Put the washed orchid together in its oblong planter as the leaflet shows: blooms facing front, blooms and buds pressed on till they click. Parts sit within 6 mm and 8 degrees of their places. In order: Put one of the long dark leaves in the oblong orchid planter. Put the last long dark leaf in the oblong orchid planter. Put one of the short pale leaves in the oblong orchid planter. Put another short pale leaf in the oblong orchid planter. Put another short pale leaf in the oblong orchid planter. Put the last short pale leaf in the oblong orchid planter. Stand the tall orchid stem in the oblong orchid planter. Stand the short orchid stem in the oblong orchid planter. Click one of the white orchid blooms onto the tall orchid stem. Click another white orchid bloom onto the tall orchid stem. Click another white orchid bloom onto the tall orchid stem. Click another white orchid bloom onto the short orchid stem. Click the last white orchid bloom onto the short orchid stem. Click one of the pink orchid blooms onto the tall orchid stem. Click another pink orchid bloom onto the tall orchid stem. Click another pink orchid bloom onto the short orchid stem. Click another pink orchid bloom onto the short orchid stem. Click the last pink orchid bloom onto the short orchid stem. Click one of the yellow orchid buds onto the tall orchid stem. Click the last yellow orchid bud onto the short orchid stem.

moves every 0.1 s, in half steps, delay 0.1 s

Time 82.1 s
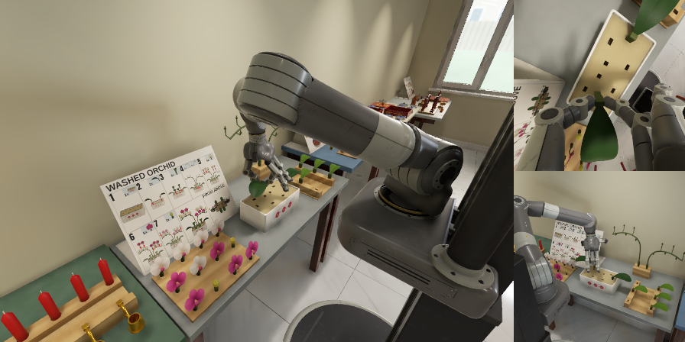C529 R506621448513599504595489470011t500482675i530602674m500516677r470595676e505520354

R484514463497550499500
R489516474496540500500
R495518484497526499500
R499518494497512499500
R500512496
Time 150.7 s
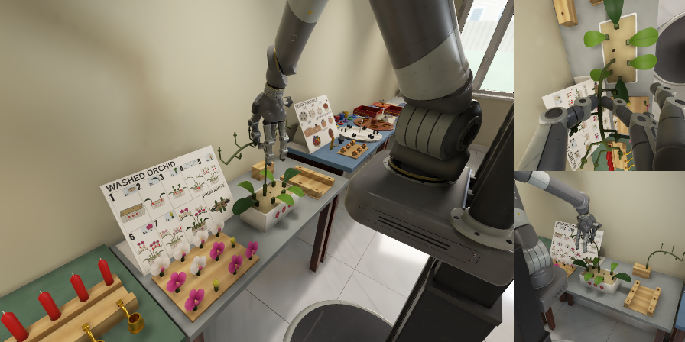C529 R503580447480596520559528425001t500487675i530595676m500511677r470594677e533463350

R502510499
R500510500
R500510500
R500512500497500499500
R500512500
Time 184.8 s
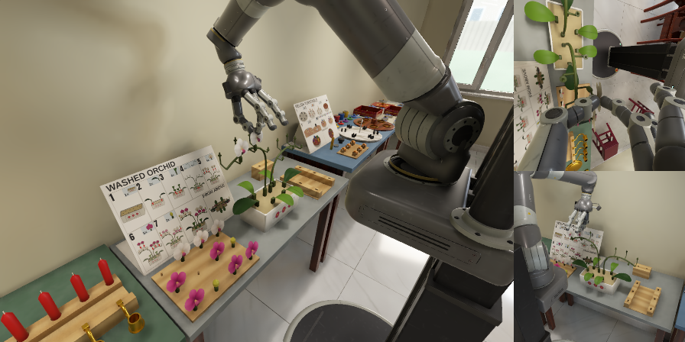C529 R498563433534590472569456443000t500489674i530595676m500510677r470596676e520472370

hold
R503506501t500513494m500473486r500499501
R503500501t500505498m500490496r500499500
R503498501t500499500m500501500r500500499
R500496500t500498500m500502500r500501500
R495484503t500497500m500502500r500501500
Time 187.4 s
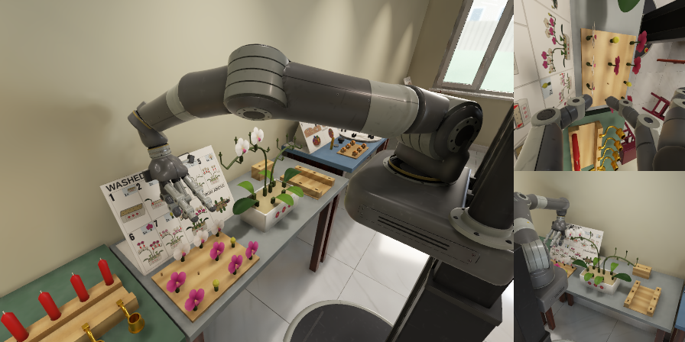C529 R443620396526594478572466440023t500476676i530624658m500522678r470624657e499518355

R486568473
R491546485501500506500
R496526493
R498510497e501512490
Re500508493
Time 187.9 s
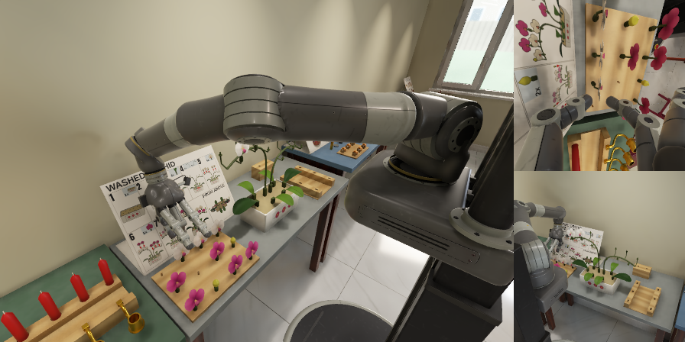C529 R440634390523595479573469439023t500476676i530624658m500522678r470624657e498528353

hold
hold
R503502501
hold
hold
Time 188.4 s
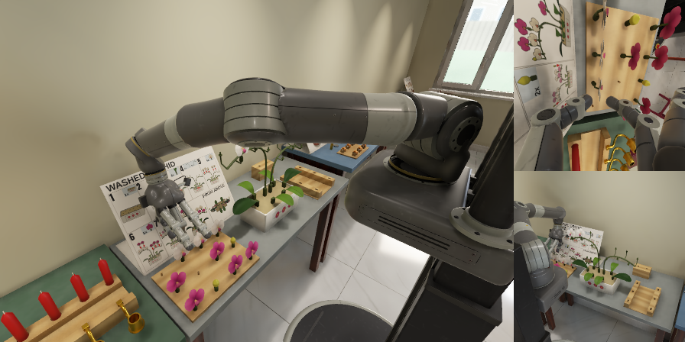C529 R440634390522595479573469439023t500476676i530624658m500522678r470624657e498529352

hold
R504510500t500504500m500496500
R508520498
R510528494502498499500t500504500m500496500
R509530492t500504500m500496500
R506526494500500500500t500504500m500496500
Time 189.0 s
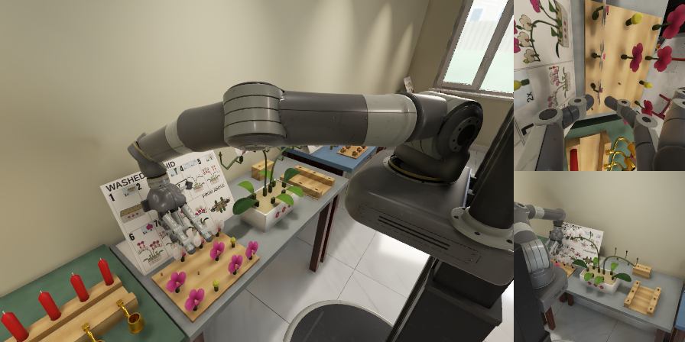C529 R441638390523595480574469440016t500479675i530624658m500519678r470624657e498531351

R503518498t500504500m500496500
Rt500504500m500496500
R502502499t500504500m500496500
Rt500504500m500496500
Rt500504500m500496500
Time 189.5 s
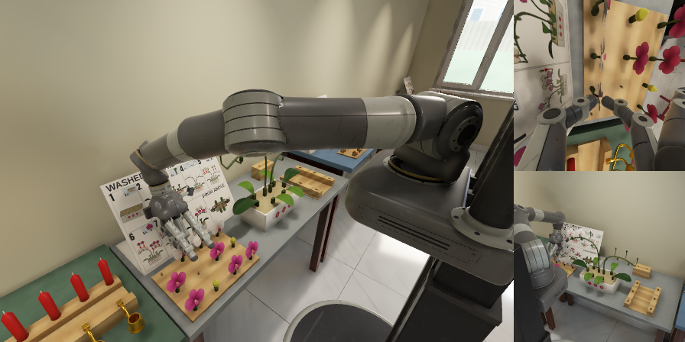C529 R442643389523595480574469440005t500484675i530624658m500513678r470624657e498533350

Rt500499500m500499500
Rt500508496i500499501m500486493r500497503
Rt500516492i500495504m500473485r500493506
Rt500523488i500491507m500466479r500493506
R500496500i500492507m500467481r500492506
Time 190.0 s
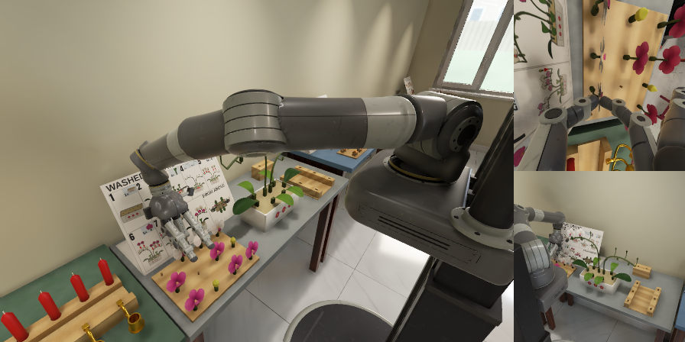C529 R442643389523595480574469440000t500487675i530620661m500510677r470620661e498533350

R500482500i500492506r500492506
R501468502i500492505r500492506
R508456502500498500500i500492505r500492505
R517444501i500492505r500492505
R532424502502496499500i500492505r500492505
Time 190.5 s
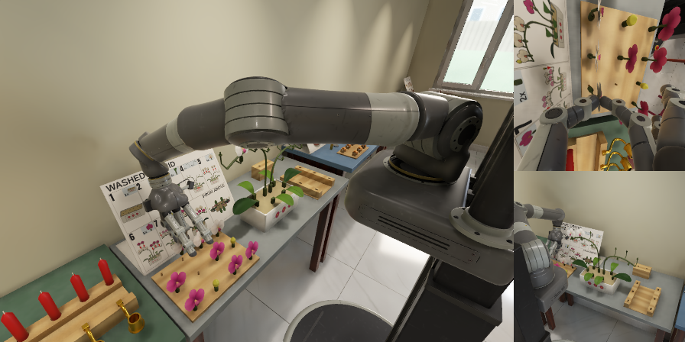C529 R443635389523595480574470440000t500488674i530608670m500510677r470608669e498528349

R545406505503492498500i500492504r500492505
R554396507502492496500
R559396508502492496500i500496502r500496502
R565400510502492496500i500495502
R568400512502492496500e543422478
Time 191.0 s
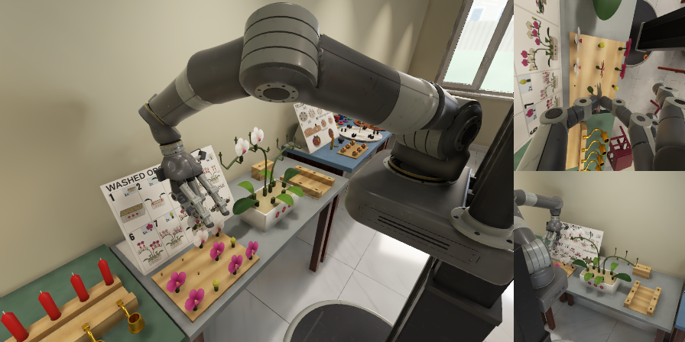C529 R457608391524596484578471444000t500488674i530598675m500510677r470599675e506506340

R570402516501492495500r500498500
R571404517501494495500
R572406522500494496500r500497501
R573408523500494496500
R575410531501496495500
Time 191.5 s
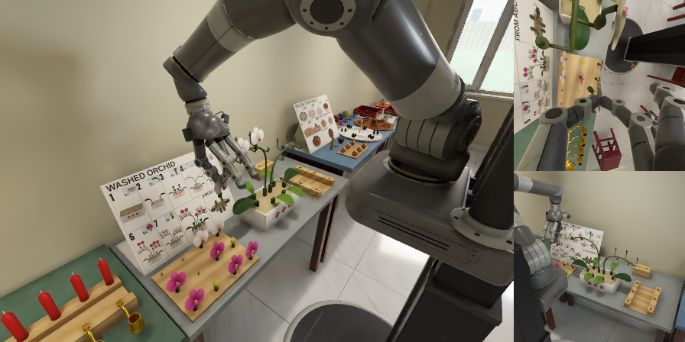C529 R477582395526596486581471449000t500488674i530594676m500510677r470596676e520483336

R577414537501498495500
R576420547500498493500
R576428559499500491500
R574440574498504492500
R569452587496506493500
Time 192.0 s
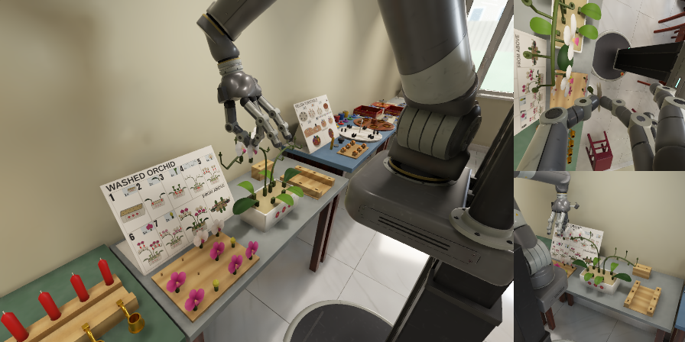C529 R498560408529595487581468450000t500488674i530594676m500510677r470595676e534466341

R562468598495508491500
R550480605494510490500
R531498605493512493500e443530579
R514516599494512494500
R498528581495510496500
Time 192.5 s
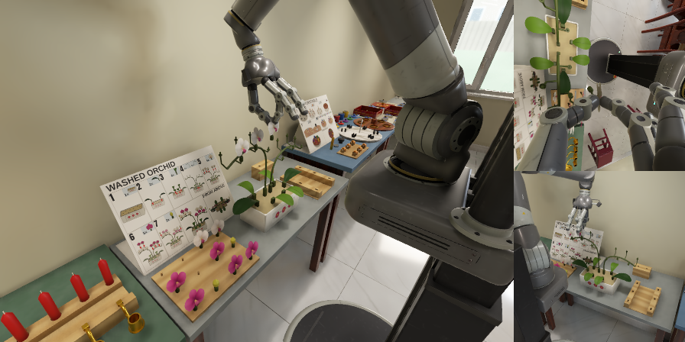C529 R511554435534592478573460445000t500488674i530594676m500510677r470595676e529465361

R488534561495510499500
R489532535
R492524514500502500500
R497512502
R497504499501500502500
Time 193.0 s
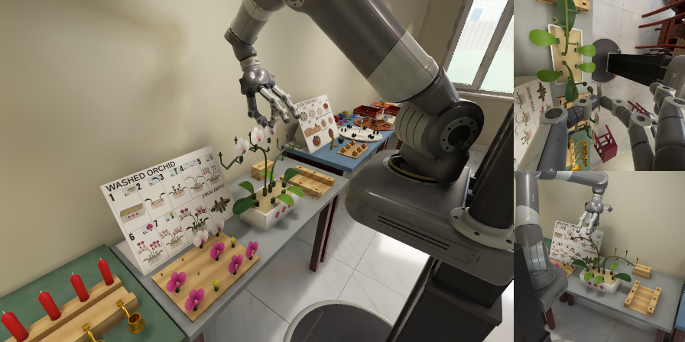C529 R509562447534590472569456443000t500488674i530594676m500510677r470595676e519474376

hold
R500500500
hold
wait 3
R502504503501500502500
R503508505502500503500
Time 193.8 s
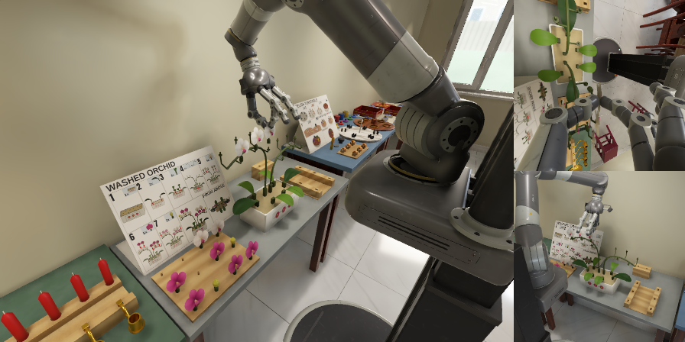C529 R509562447533590472569457443000t500488674i530594676m500510677r470595676e518474376

R503510505
R502510503501500502500
R503510501
R502510496
R500510496
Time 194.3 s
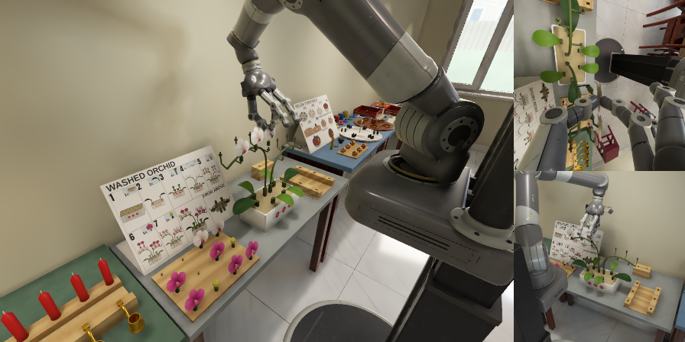C529 R510565448532591473570459442000t500488674i530594676m500510677r470595676e518475376

R499508498
R500508500
R501508502
R499508503
R498508501
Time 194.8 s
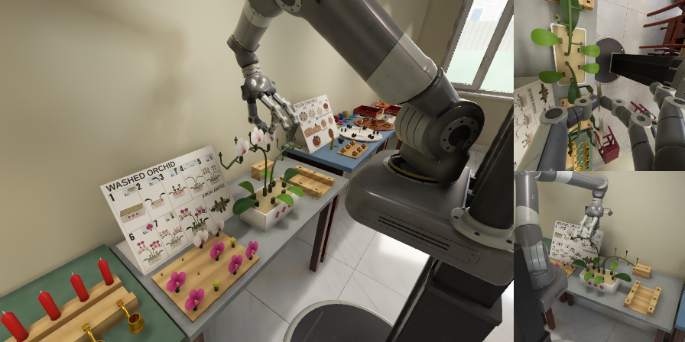C529 R510568447532591473570459442000t500488674i530594676m500510677r470595676e517476376

R500508500
R500510500
R500514500
R500514500
Rt500519491
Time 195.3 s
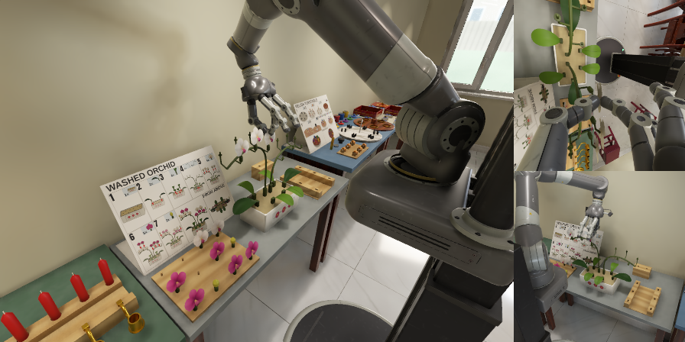C529 R510569448532591474570459442000t500489674i530594676m500510677r470595676e516477376

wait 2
R499506498t500512495m500477489
R499502498t500503499m500494498
R500500500t500499500m500501500
R500496500t500498500m500502500
R495484503t500497500m500502500
